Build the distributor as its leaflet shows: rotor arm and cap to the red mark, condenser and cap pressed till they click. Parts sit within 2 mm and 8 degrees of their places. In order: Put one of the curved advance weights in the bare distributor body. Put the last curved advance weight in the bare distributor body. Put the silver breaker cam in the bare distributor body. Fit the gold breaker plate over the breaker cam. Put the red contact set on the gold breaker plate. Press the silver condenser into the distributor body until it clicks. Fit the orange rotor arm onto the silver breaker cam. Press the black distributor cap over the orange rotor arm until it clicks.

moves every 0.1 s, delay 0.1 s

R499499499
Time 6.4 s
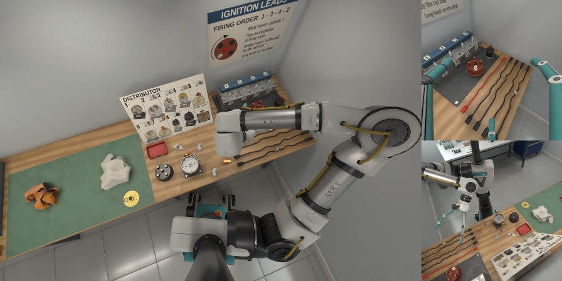C569 R548677340551566555552528419175t500404700i583548700m417548700e589587292

R499496499e505505502
R499491498e510507505
R499483498501500500500e513506507
R499475498e514503507
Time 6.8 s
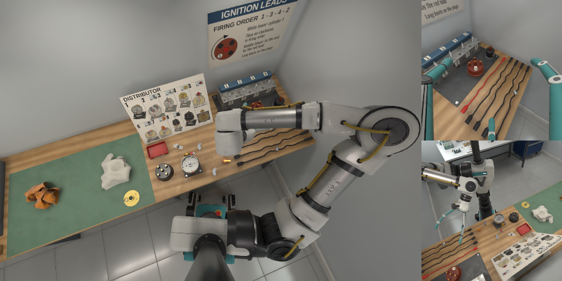C569 R548676341551566555552528419175t500404700i583548700m417548700e591590294

R498467498e515499506
R498464499e513495504
R499465499e512492503
R499468499e509489502
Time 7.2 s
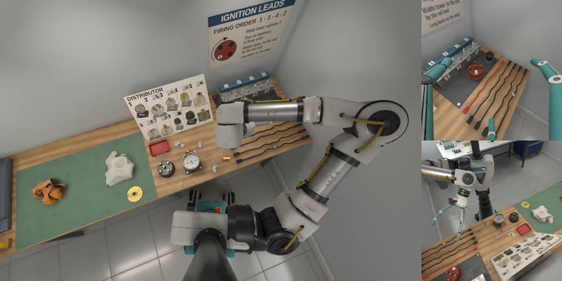C569 R549674348551565556552528419175t500404700i583548700m417548700e595597302

R499470499e508488502
R499470499e507487502
R499470500e507487502
R499470500e507487503
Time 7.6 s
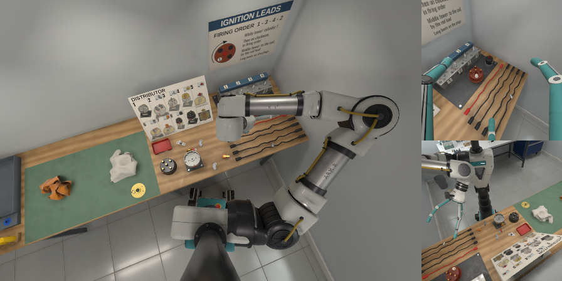C569 R549674353551565556552528419175t500404700i583548700m417548700e596602308

R498471500e507488503
R498472499e507490504
R499473499e507492505
R499477499e507494507
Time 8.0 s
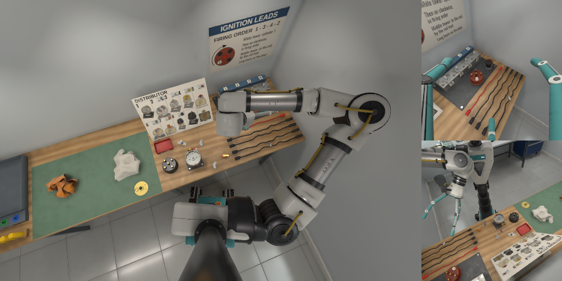C569 R549675357551565556552528419175t500404700i583548700m417548700e598607313

R499484499e507501507
Re506507506
hold
hold
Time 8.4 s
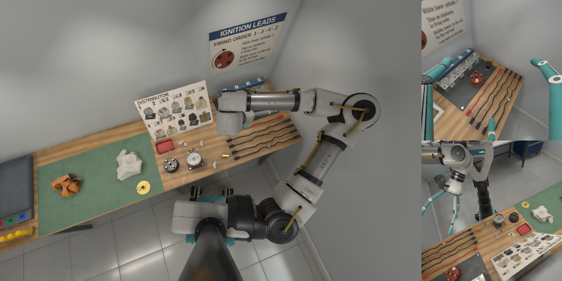C569 R549677358551566556552528419175t500404700i583548700m417548700e599614317

hold
hold
hold
hold
R499498499499500500500 B493502508
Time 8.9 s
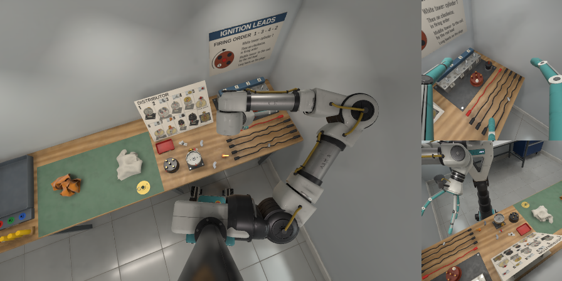C569 R549677358551565556552528419175t500404700i583548700m417548700e599614317

B481506522
B467511537
B456514550
B447516559
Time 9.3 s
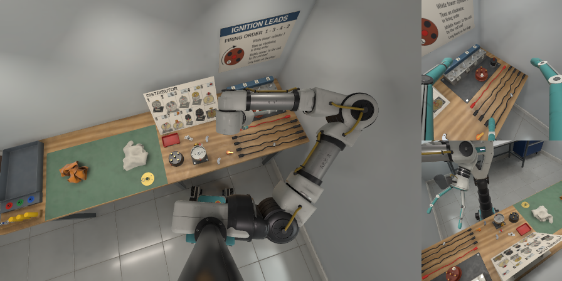C569 R547677358551566555552528419175t500404700i583548700m417548700e596614317

B443517563
B444516562
B449514557
R503500500 B458511547
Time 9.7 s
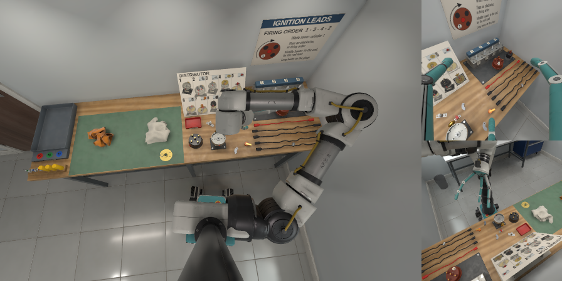C569 R550676358551566555552527419175t500404700i583548700m417548700e601614318

B471508533
B486504516
hold
hold
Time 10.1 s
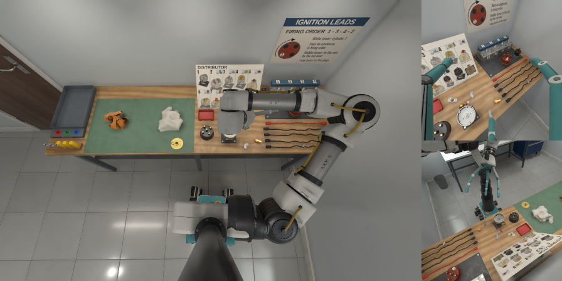C569 R551677359551566555552528419175t500404700i583548700m417548700e602614317

hold
hold
hold
hold
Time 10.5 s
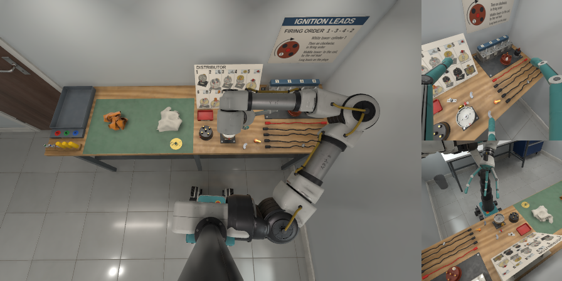C569 R549677358551566555552528419175t500404700i583548700m417548700e599614317

hold
hold
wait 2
R499501499499500500500
R500507499495498499500
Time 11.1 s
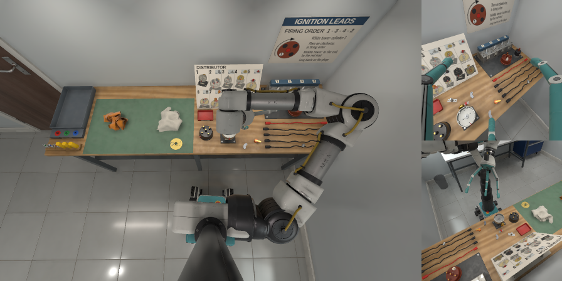C569 R549677358551566555552528419175t500404700i583548700m417548700e599614317

R503517499489495499500e512507495
R506529499482492499500e518510492
R508542498475489501500e522516490
R510552496470485503500e527522487
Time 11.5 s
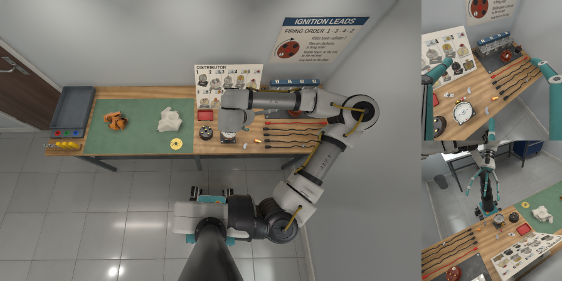C569 R550683358549572549557517419175t500404700i583548700m417548700e603617316

R510561494466481506500e531525484
R511565492465479509500e536527480
R510566490467478513500e535528478
R509564489470478516500e535529476
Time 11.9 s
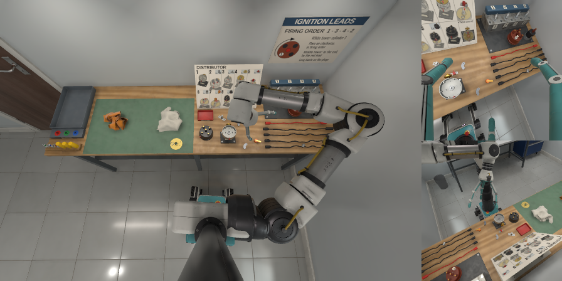C569 R553704355537589527572492431175t500404700i583548700m417548700e612625311

R508560490475478518500e532527475
R507554492480480519500e531526474
R507546494486483518500e527523475
R506537495490487516500e522519478
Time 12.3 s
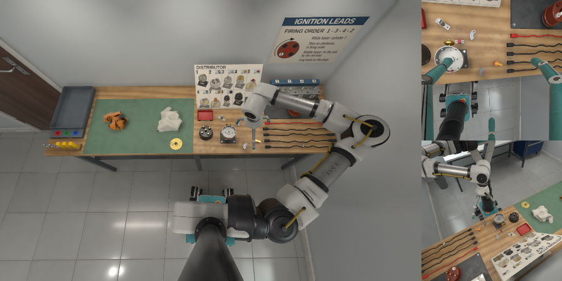C569 R554724351515599507587490452175t500404700i583548700m417548700e620632305

R505527497494491513500e518516481
R503517498497494509500e511510487
hold
R500503499
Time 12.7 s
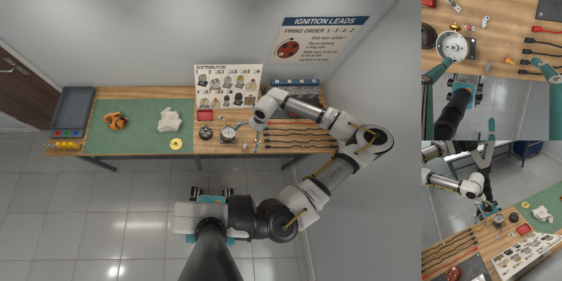C569 R555733349501600500592499462175t500404700i583548700m417548700e624636300

R499500499
R499499499500500500500
hold
hold
hold
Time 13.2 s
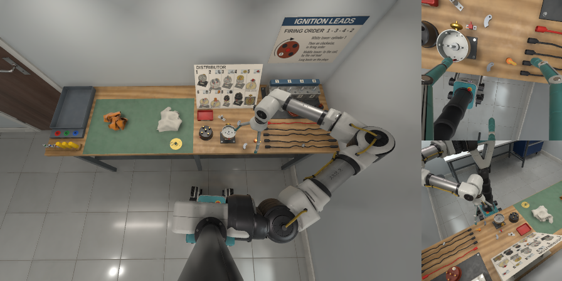C569 R555734350500600500593500462175t500404700i583548700m417548700e624636300

hold
R498498498
hold
hold
R498498499
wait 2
Rt500505500i496498500m504498500
R499500499t500510500i491495500m509495500
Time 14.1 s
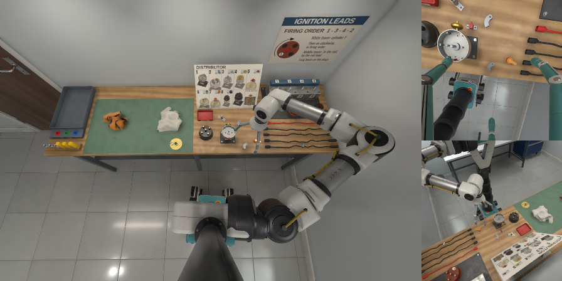C569 R555733349500600500593500462175t500405700i582547700m418547700e624636300

R499501499t500512500i490494500m510494500
R499502499t500511500i490494500m509494500
R499502499t500511500i490494500m510495500
R499502499t500511500i490495500m510495500
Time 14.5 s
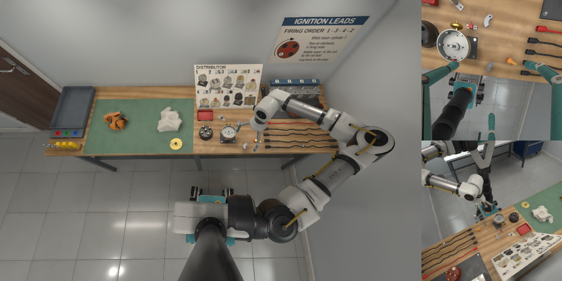C569 R555734349500600500593500462144t500422700i568539700m431539700e624636300

R499503499t500511500i490495500m510495500
R499503499t500511500i490494500m509494500
R498504499t500511500i491494500m509494500
R498504499t500511500i490494500m510494500
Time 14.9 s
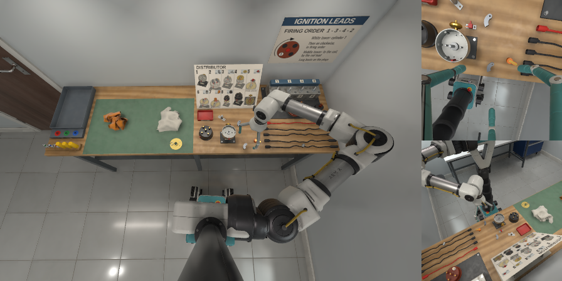C569 R555735349500600500593500462115t500437700i555532700m444532700e624637301

R498505499t500511500i490494500m510494500
R499505499t500511500i490494500m510494500
R499506499t500511500i490494500m510494500
R499507498t500512500i490494500m510494500
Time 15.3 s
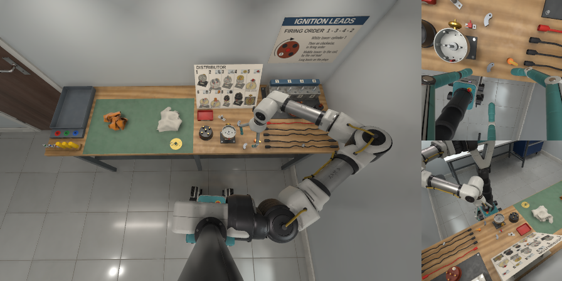C569 R555737349500600500593500462085t500451700i542524700m457525700e624637301

R499508498t500512500i490494500m510494500
R499510499t500512500i489494500m511494500
R499512499t500512500i489494500m511494500
R499515499t500506500i490494500m511494500
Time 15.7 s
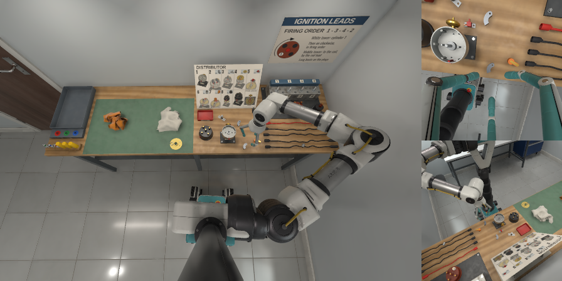C569 R555741349500600500593500462054t500468700i529517700m471517700e624639302

R499519499t500510498i489494497m511494497
R499522499t500503500i498499500m502499500
R499524499t500506499i494496499m506496499
R499525499t500499501i502501501m498501501
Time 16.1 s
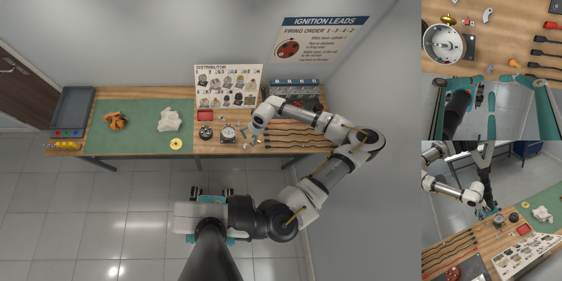C569 R555748349500600500593500462036t500475699i521512699m479512699e623642303

R499525499
R499524499e497510505
R498520499e497508504
R498516499e498506503
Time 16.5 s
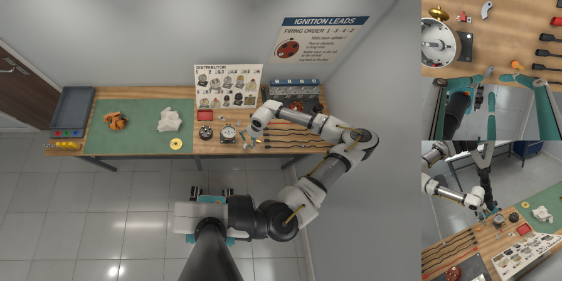C569 R554756349500600500593500462039t500474700i522513699m477513699e621646305

R499510499
hold
hold
hold
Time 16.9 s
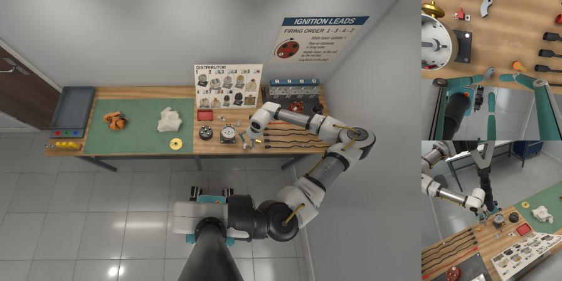C569 R555759349500600500593500462039t500474700i522513699m477513699e621646306

hold
R498503499
R498508499
R498515500
R497521500500501500500
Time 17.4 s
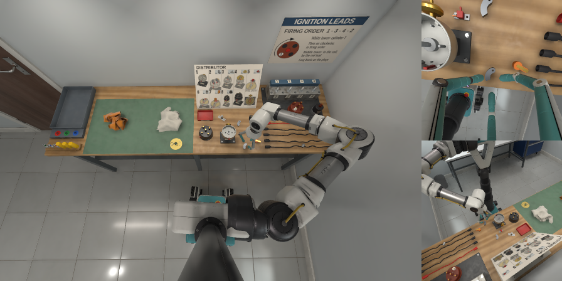C569 R554761349500600500593500462039t500474700i522513699m477513699e621647306

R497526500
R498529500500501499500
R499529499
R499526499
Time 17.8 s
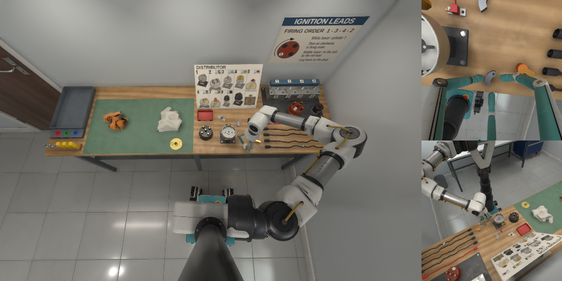C569 R554770349500600499592499461039t500474700i522513699m477513699e618652309

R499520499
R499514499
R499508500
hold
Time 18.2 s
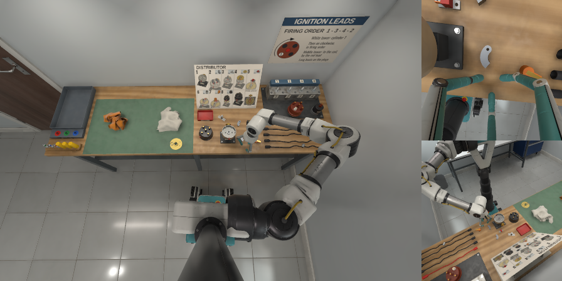C569 R554776350501600500592499461039t500474700i522513699m477513699e617655310

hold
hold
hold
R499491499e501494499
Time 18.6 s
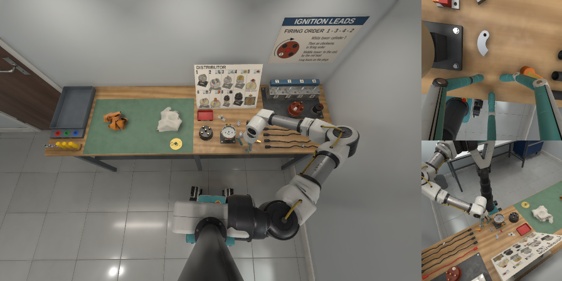C569 R554776350501600500592499461039t500474700i522513699m477513699e617655310

R499484499
R499478499
R499478498
R499483499
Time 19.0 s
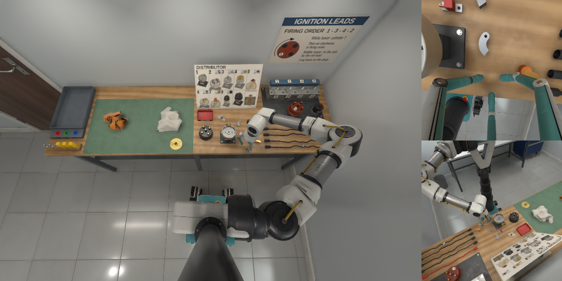C569 R554771350501600500592499461039t500474700i522513699m477513699e618652309

hold
hold
hold
hold
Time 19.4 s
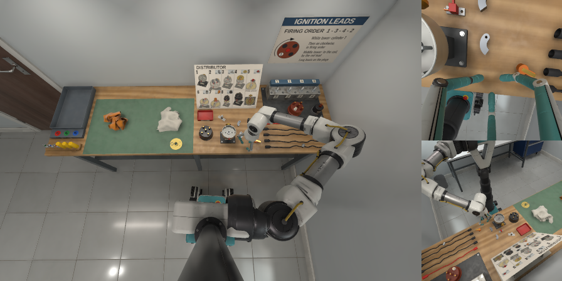C569 R554769350501600500592499461039t500474700i522513699m477513699e618651309

R498492500500501500500t500503499i498499500m502499500
R497483502500504500500t500505499i496498500m504498500
R494473511500510500500t500504500
R490467521500518500500t500507499i491495498m509495498
R484473537500528499500t500500501i499500500m501500500
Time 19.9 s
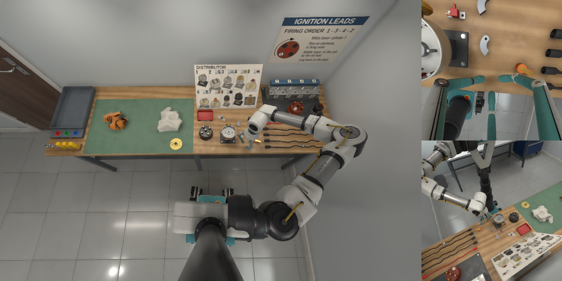C569 R553764352500600500590500456030t500479699i518511699m481511699e618649309

R479485548499535499500e473498527
R480506546499535499500e468507530
R484523535499531500500
R490529520500521500500
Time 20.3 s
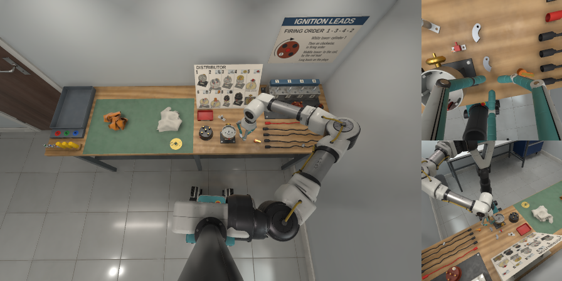C569 R548761365501600498569498427029t500479700i518511699m482511699e609650318

R495527510501513500500
R498517504
hold
hold
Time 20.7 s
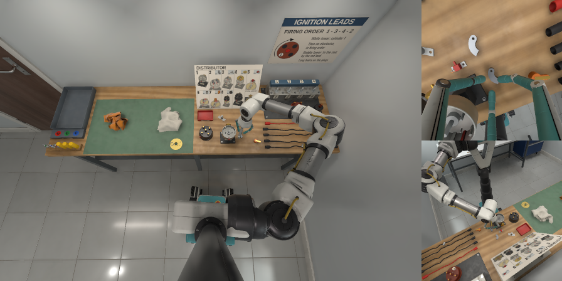C569 R546769369501600498557498418029t500479700i518511699m482511699e606654320

hold
hold
R499504498
R499509498
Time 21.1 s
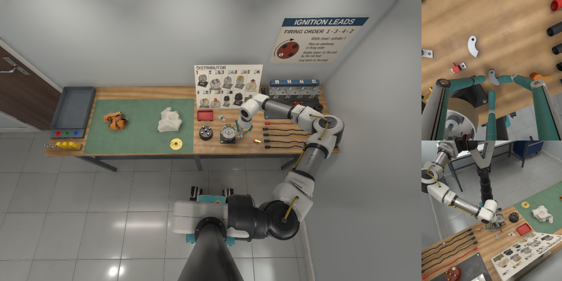C569 R546770369501600498557498418029t500479700i518511699m482511699e606655320

R499514498
R499517499
R499516499
R499513499
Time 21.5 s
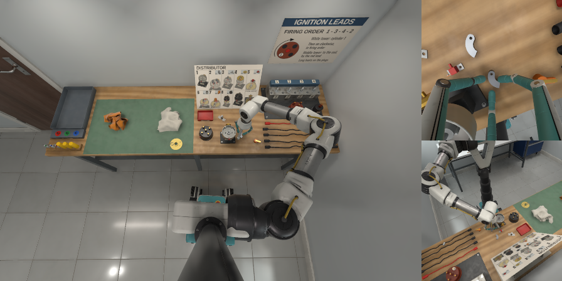C569 R546775369501600498557498418029t500479700i518511699m482511699e605658321

R500508499
hold
hold
hold
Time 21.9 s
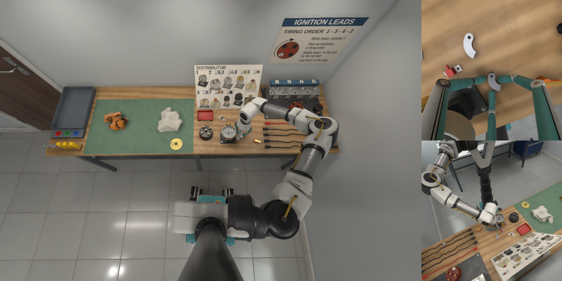C569 R547777369500600499557499418029t500479700i518511699m482511699e605659321

Rt500505500i497498501m503498501
hold
Rt500505500i496497500m504497500
Rt500505500i495497500m505497500
Rt500505500m505497500
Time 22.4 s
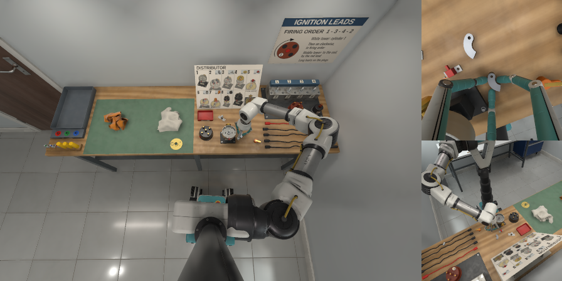C569 R547777369501600499557499418020t500484700i515508700m485508700e605659321

Rt500505500i499500500m505497500
Rt500503499i496497498m504498498
R499501498i494496498m505498498
hold
Rt500503499i494497498
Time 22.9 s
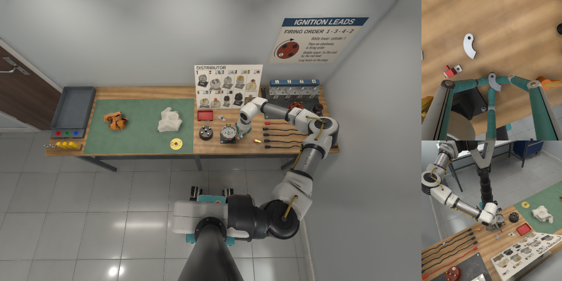C569 R547777369501600499557499418015t500487699i513508700m488506699e605659321

Rm504499499
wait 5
R499498498
R499495498
R500491499
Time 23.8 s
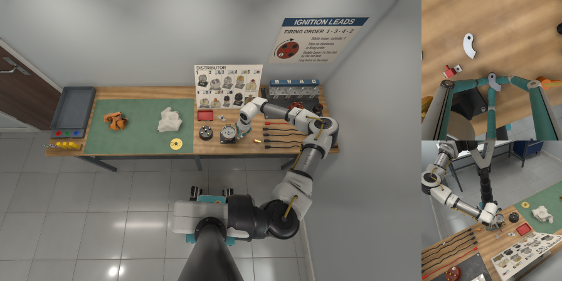C569 R547777369501600498557498418015t500487699i513508699m488506699e605659321

R502485501t500502499m504500498
R507484506
R516488512m504500499
R519496514
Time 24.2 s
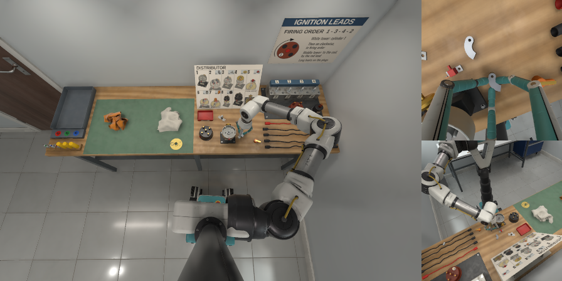C569 R549773371501600499557498418015t500487699i513508699m488507699e606657320

R517505512
R511509507
hold
hold
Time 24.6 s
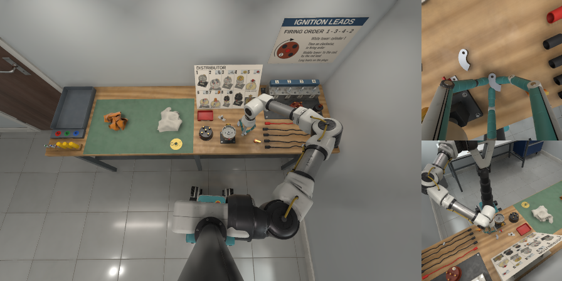C569 R553775374500600498557498418015t500487699i513508699m488507699e607658319

hold
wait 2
R499501499
R499502499
R499504499
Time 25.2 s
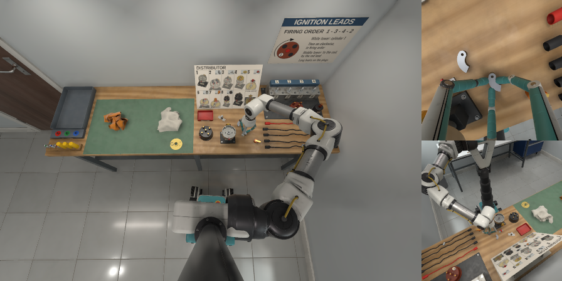C569 R553776374501600498557498418015t500487699i513508699m488507699e607659319

R499504499
R499503499
R499502499
R499501499
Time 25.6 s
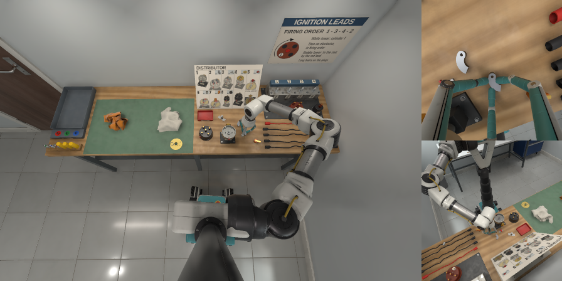C569 R553777374501600498557498418015t500487699i513508699m488507699e606660320

hold
R499499499
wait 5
Rt500501500i497498499m502500499
Rt500501500i500500501m500500501
Rt500499500i501501500m499501500
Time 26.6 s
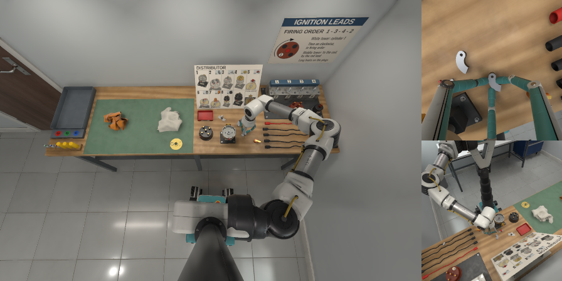C569 R553777374501600498557498418016t500487699i513508699m488507699e606660320

R499499499t500498500i502501500m499501500
R499499499t500497500i502501500m498502500
Rt500497500i503502500m497502500
Rt500495500i505503500m494504500
Rt500496500i506503500
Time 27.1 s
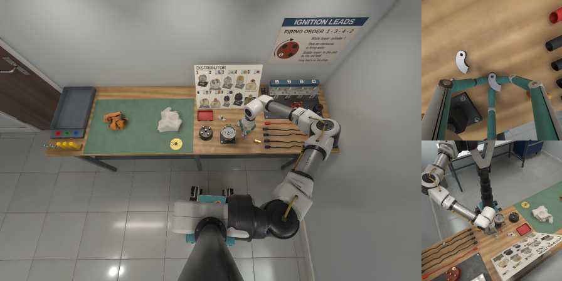C569 R553777374501600498557498418022t500483699i516510699m485509700e606660320

Rt500497500i503501500m497501500
hold
Ri499499500
hold
Ri498499500
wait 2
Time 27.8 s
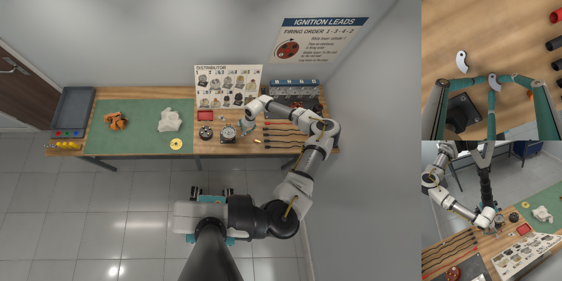C569 R553777374501600498557498418031t500478699i519511699m481511700e606660320

Rt500498500i501501500m499501500
R499498499
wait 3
R499492499
R499485499
R499477499500497500500
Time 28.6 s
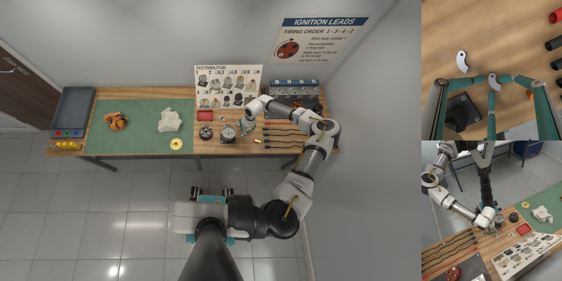C569 R553775374501600498557498418033t500477699i519511699m480511700e607659319

R499472499500492500500t500497500i503502500m498502500
R500474500500479500500
R502479500500464500500m498501500
R504487501500452501500i501500500
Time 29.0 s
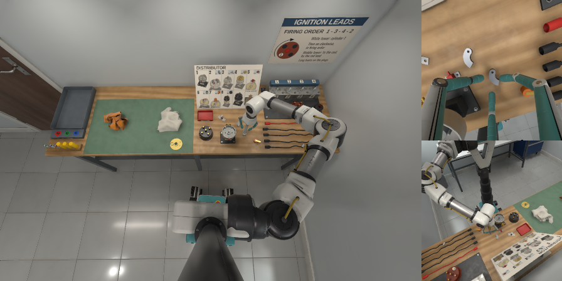C569 R554768374501600499571499430038t500474699i522513699m478513700e609655318

R506494501500445501500
R506501501500447501500e504502496
R504506500501453500500
R502507500501463500500
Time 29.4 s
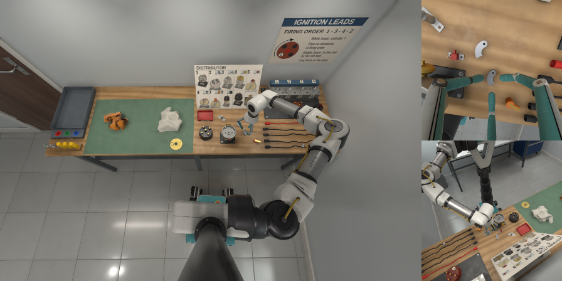C569 R556768375500600499598500479039t500474699i522513699m478513700e610656317

R500508499501474500500
R499505499500484500500
hold
R499500499500497500500
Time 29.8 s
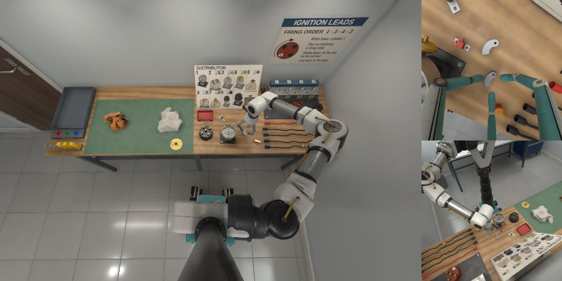C569 R556770375500600500600500503039t500474699i522513699m478513700e610657317

hold
hold
R499503499
R499508499
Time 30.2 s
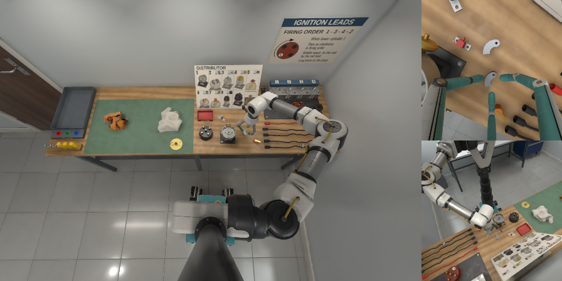C569 R556770375500600500600500503039t500474699i522513699m478513700e610657317

R499514499
R499517499501500500500
R500515499
R499512499
